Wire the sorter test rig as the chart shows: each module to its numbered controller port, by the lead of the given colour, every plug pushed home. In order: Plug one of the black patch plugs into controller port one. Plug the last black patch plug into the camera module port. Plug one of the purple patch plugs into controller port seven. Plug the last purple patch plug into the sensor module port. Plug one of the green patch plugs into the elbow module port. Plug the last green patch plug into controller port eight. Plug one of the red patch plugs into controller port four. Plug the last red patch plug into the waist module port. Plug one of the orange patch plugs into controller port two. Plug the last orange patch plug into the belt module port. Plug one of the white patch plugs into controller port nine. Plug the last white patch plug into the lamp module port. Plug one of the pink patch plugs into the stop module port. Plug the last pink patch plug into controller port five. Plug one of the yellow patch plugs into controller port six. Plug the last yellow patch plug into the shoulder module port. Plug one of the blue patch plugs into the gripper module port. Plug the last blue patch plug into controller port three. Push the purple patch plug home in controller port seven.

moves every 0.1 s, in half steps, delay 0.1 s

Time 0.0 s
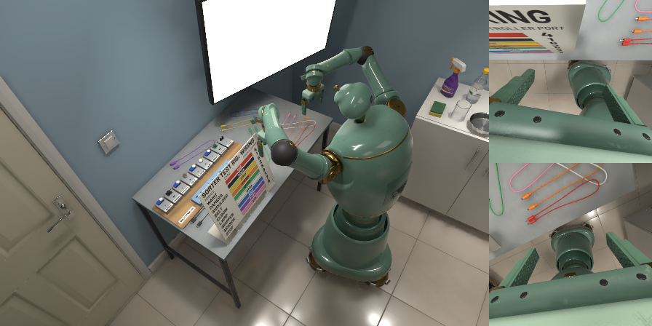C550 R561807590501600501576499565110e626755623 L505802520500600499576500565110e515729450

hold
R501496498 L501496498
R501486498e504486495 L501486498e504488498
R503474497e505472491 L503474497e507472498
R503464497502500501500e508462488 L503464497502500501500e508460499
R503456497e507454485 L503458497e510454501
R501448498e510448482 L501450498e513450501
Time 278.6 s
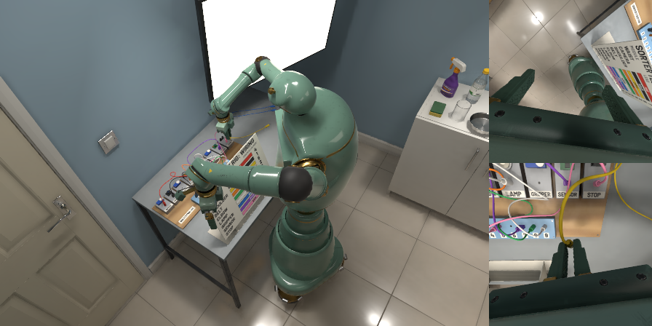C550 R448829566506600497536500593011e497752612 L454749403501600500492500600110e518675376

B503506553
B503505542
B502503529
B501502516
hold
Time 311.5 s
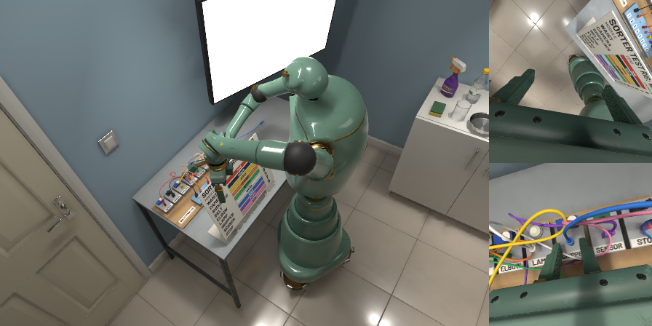C550 R425854565454583533559501581029e495781598 L460749431501600500503500600110e521675397

R530396481497494495500e500464537
R535388490490482484500e502444552
R542400507484468470500
R558442540480458459500
R573486566481454455500
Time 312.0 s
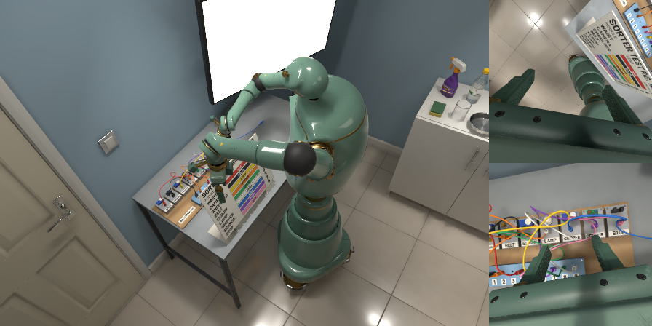C550 R434829562460589521548501588067e497770610 L460749431501600500503500600110e521675397

R576514574484452452500
R573526574486452448500
R570528574492452448500
R569528576496452449500
R568526577502452449500
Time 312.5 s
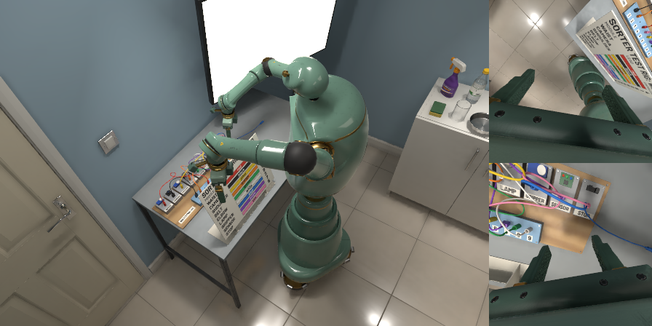C550 R453831580498600500506500600067e510761625 L460749431501600500503500600110e521675397

R566524579506452447500
R567522582512452450500
R565522583516452451500
R567522587521452452500
R567524593524452454500
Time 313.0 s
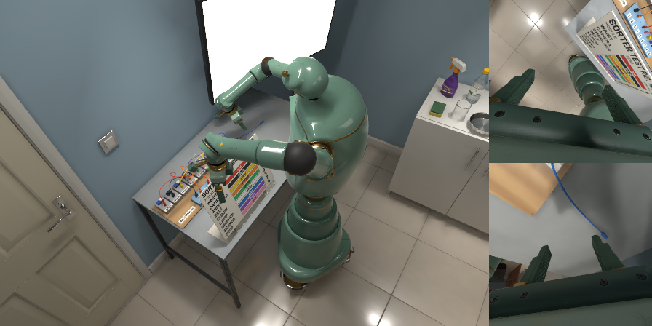C550 R470838602540590516462500593067e509761624 L460749431501600500503500600110e521675397

R568530599528452458500
R565536599531454461500
R555546583528460468500
R541552562523468477500
R527552539515482489500
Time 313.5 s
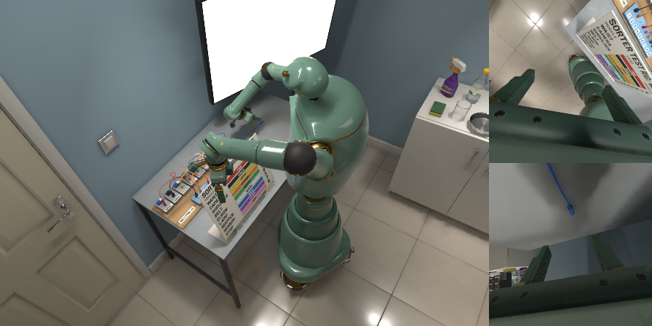C550 R487847626554564555428500570067e510768622 L460749431501600500503500600110e521675397

R517546523507492495500
R509528511
hold
hold
hold
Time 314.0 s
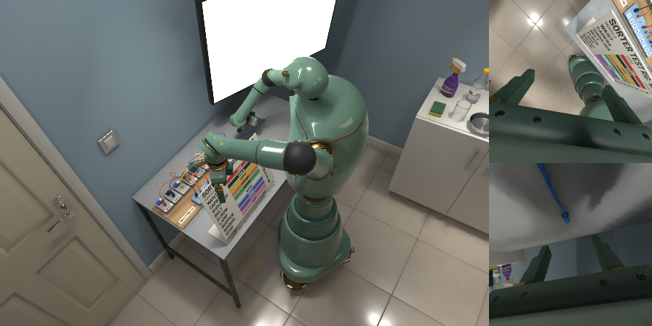C550 R491856632552557563422500563067e510774618 L460749431501600500503500600110e521675397

R506516505500502503460
R511532512500506503460
R512542516502506501462
R511544515502506501500
R509538508
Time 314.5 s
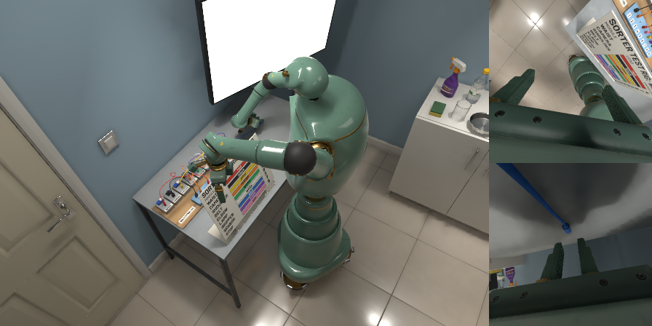C550 R493863634554557562425499566024e511777616 L460749431501600500503500600110e521675397

R505528504
R502520501499500502500
R500514500
R500506500
R502506501500500500476
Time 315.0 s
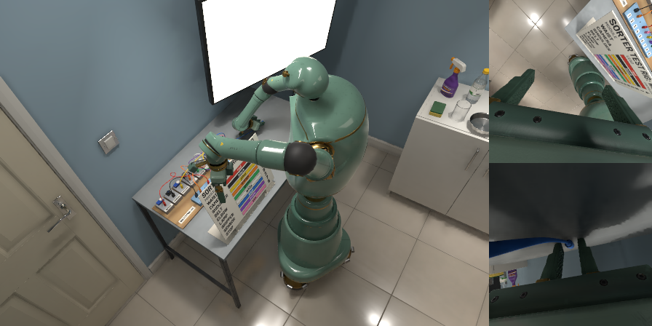C550 R494869635555558561426499567024e510782612 L460749431501600500503500600110e521675397

hold
hold
hold
hold
hold
R497478495
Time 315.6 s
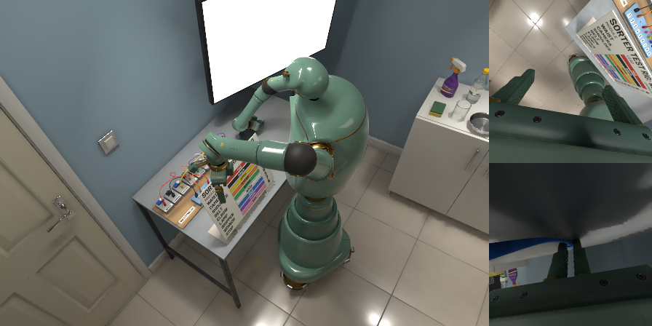C550 R494869635555557561426500567011e510782612 L460749430501600500503500600110e521675397

R493448486
R488416471499506502500
R481400452500512500500
R470402431500516497500
R460414418500518497500
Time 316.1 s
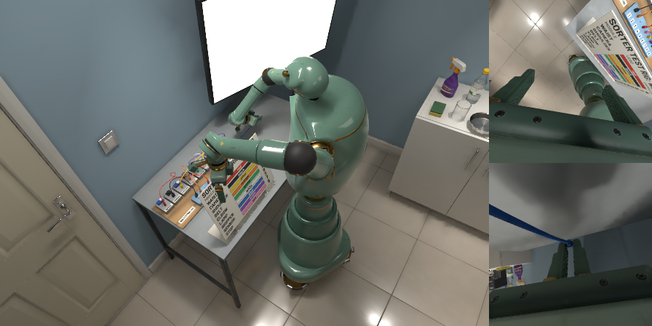C550 R490851627556559558429498571010e510773619 L460749431501600500503500600110e521675397

R454426407497520500500
R450436399496522502500e428452467
R446442397495524506500e426448460
R440446398494526510500
R433456397491526513500
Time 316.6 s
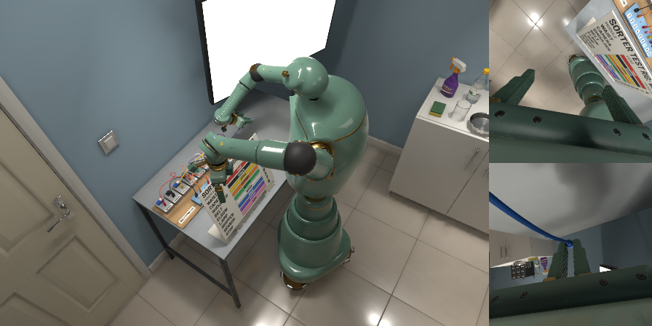C550 R477833602564563544444499583010e495761613 L460749431501600500503500600110e521675397

R426464396488524516500
R422472398487524524500
R419476398487526531500
R418478399484526537500e479498469
R415478400485524542500e485506474
